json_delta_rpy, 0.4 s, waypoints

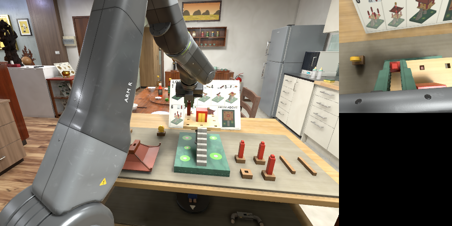R 670 -186 1065, 56 -1 -83, -2 -100 0, 15. Base. Camera -97 -183 1299, 93 11 -34, 11 -99 0

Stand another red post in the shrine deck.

{"arm": {"position": {"x": -2.3, "y": 0.1, "z": 3.9}, "rotation": {"roll": 0.0, "pitch": -0.1, "yaw": 0.0}, "grip": 0.27}, "base": {"forward": 0.0, "left": -0.1, "turn_left": 0.0}}
